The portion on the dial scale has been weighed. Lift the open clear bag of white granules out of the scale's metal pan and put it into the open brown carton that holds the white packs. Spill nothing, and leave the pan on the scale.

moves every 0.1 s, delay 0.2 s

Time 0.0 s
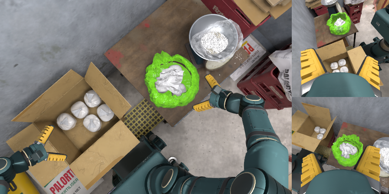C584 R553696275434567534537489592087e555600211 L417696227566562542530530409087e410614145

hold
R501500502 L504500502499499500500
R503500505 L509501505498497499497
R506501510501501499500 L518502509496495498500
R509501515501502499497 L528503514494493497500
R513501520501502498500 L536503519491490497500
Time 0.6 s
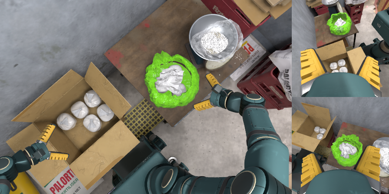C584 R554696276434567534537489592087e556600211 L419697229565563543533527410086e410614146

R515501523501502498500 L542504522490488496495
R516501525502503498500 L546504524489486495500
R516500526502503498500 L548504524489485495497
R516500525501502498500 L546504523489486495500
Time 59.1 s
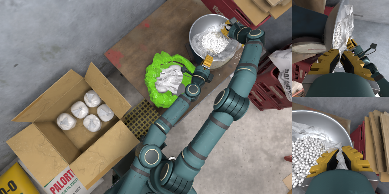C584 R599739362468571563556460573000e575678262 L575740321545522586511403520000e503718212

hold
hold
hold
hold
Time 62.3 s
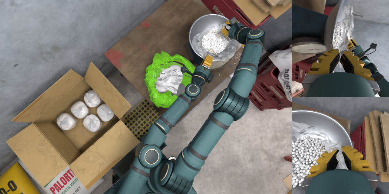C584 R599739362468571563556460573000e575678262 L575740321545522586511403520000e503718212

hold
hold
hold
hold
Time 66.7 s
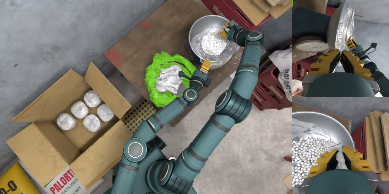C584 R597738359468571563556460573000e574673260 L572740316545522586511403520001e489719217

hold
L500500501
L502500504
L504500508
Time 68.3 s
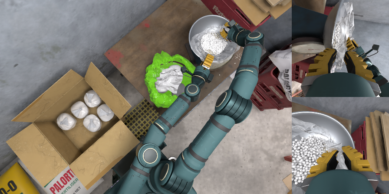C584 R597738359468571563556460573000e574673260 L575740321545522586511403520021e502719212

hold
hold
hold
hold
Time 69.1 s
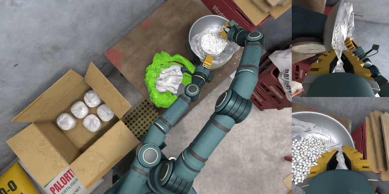C584 R597738359468571563556460573000e574673260 L575740321545522586511403520000e503719212

hold
hold
hold
hold
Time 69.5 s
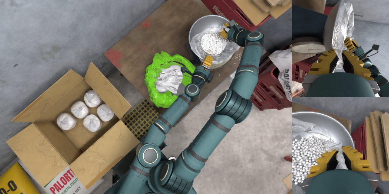C584 R597738359468571563556460573000e574673260 L575740321545522586511403520000e503719212

hold
hold
hold
hold
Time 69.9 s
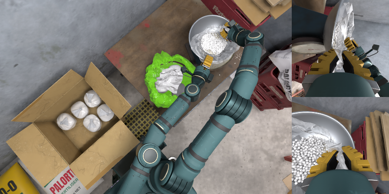C584 R597738359468571563556460573000e574673260 L575740321545522586511403520000e503719212

hold
hold
hold
hold
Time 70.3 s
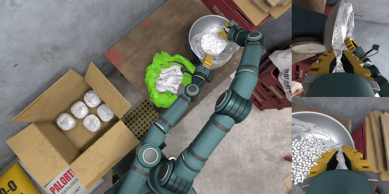C584 R597738359468571563556460573000e574673260 L575740321545522586511403520000e503719212

hold
hold
hold
hold
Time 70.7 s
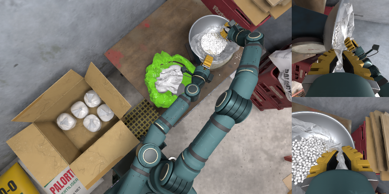C584 R597738359468571563556460573000e574673260 L575740321545522586511403520000e503719212

hold
hold
hold
hold
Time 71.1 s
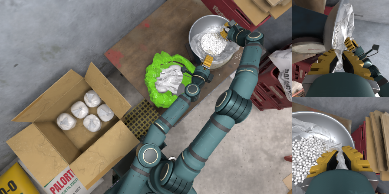C584 R597738359468571563556460573000e574673260 L575740321545522586511403520000e503719212

hold
hold
hold
hold
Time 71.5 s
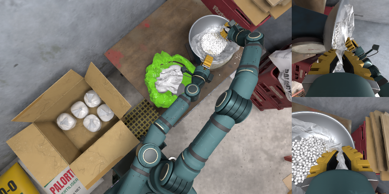C584 R597738359468571563556460573000e574673260 L575740321545522586511403520000e503719212

hold
hold
hold
hold
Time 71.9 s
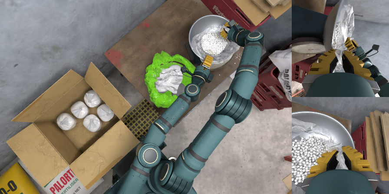C584 R597738359468571563556460573000e574673260 L575740321545522586511403520000e503719212

hold
hold
hold
hold
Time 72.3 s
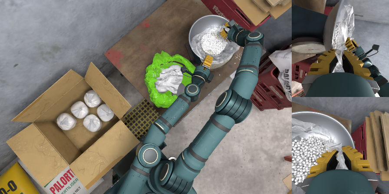C584 R597738359468571563556460573000e574673260 L575740321545522586511403520000e503719212

hold
hold
hold
hold
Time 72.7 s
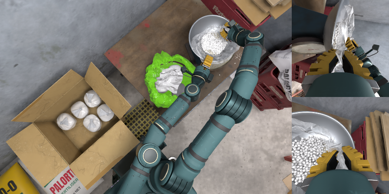C584 R597738359468571563556460573000e574673260 L575740321545522586511403520000e503719212

hold
hold
hold
hold
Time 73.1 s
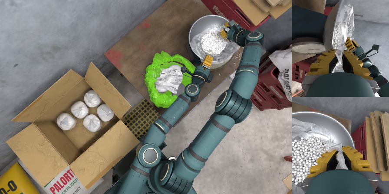C584 R597738359468571563556460573000e574673260 L575740321545522586511403520000e503719212

R500496499 L500495499499500500500
R499493498 L499489499498500501500
R498488496 L498481498497500502500
R497483495 L498476497496500502500
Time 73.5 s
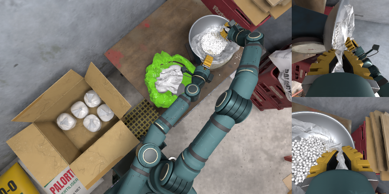C584 R597737359468571563556460573000e574671259 L575739321545523586511403521000e501717212

R496479494 L498472496495500502500
R496477493 L499470496495500503500
R496477492 L498471496495500503500
R496479492 L499474496496500503500
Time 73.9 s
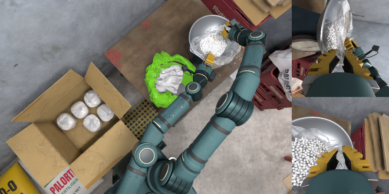C584 R596731357468571563556460573000e573665256 L574729320544530584514405527000e498709214

R496483493 L498479497497500502500
R497488495 L500485498497500501500
R499494498 L500493499
L500497500
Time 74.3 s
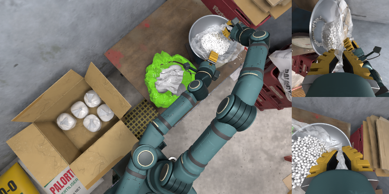C584 R594723354468571563556460573000e571660254 L573719319543536583517407532000e498704213

hold
hold
R500498499
hold
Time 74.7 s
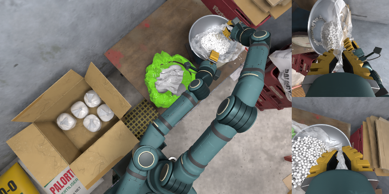C584 R594722353468571563556460573000e571659253 L573718319543538582517407533000e499703213

hold
hold
hold
hold
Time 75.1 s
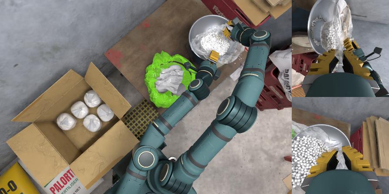C584 R594722353468571563556460573000e571659253 L573718319543538582517407533000e499703213

hold
hold
hold
hold
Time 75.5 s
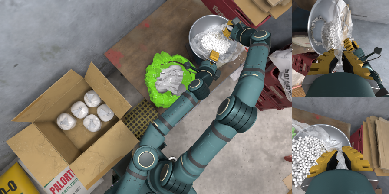C584 R594722353468571563556460573000e571659253 L573718319543538582517407533000e499703213

hold
hold
hold
hold
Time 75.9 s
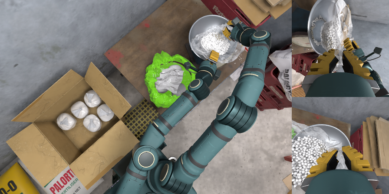C584 R594722353468571563556460573000e571659253 L573718319543538582517407533000e499703213

hold
hold
hold
hold
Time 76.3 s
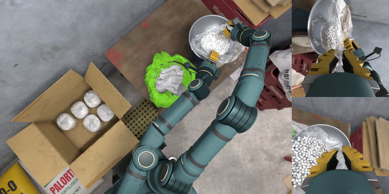C584 R594722353468571563556460573000e571659253 L573718319543538582517407533000e499703213

hold
hold
hold
hold
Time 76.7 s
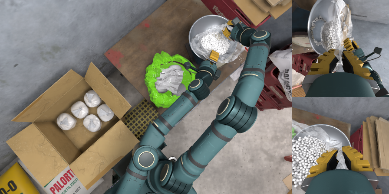C584 R594722353468571563556460573000e571659253 L573718319543538582517407533000e499703213

hold
hold
hold
hold
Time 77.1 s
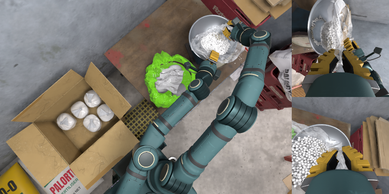C584 R594722353468571563556460573000e571659253 L573718319543538582517407533000e499703213

hold
hold
hold
hold
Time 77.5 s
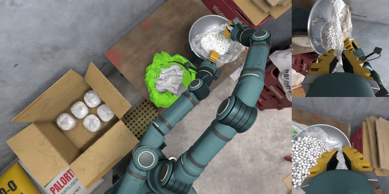C584 R594722353468571563556460573000e571659253 L573718319543538582517407533000e499703213

hold
hold
hold
hold
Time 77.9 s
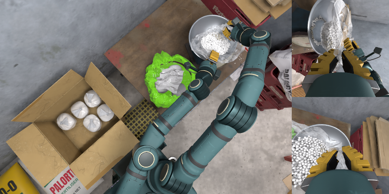C584 R594722353468571563556460573000e571659253 L573718319543538582517407533000e499703213

hold
hold
hold
hold
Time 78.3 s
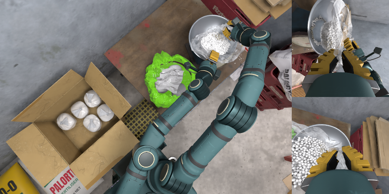C584 R594722353468571563556460573000e571659253 L573718319543538582517407533000e499703213

hold
hold
hold
hold
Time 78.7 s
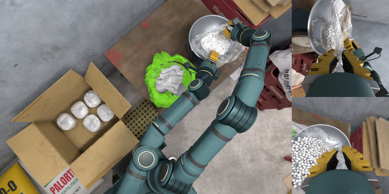C584 R594722353468571563556460573000e571659253 L573718319543538582517407533000e499703213

hold
hold
hold
hold
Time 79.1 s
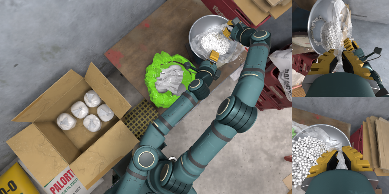C584 R594722353468571563556460573000e571659253 L573718319543538582517407533000e499703213

hold
hold
hold
Re503501498
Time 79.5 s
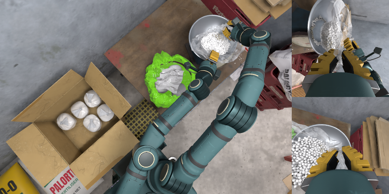C584 R594722353468571563556460573000e571659253 L573718319543538582517407533000e499703213

Re509502495
Re512502493
Re513502493
Re513502493
